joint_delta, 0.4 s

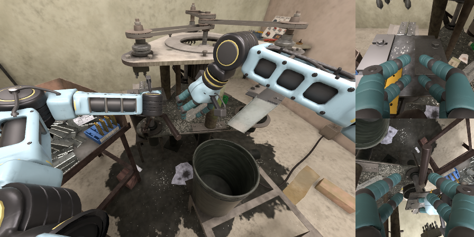R joints 108 -3 -85 68 108 -73 -68, 464 181 298, 9 44 -89, -79 58 21, 39, tips 19 -28 131, 19 28 131, -19 28 131, -19 -28 131. L joints 110 70 -117 119 -155 84 9, 561 422 230, 68 61 -41, 66 -75 0, 11, tips 18 14 131, 19 -14 131, -19 -13 131, -19 13 131. Torso joints 517. Base. Head 29 40. Camera 128 43 571, 67 36 -65, 48 -88 0

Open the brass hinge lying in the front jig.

R500500500500500500500501t500500500i500501500m500500500r500500500 L482481497477491488516500t500500500i500500500m500500500r500500500 B500500500 E500500
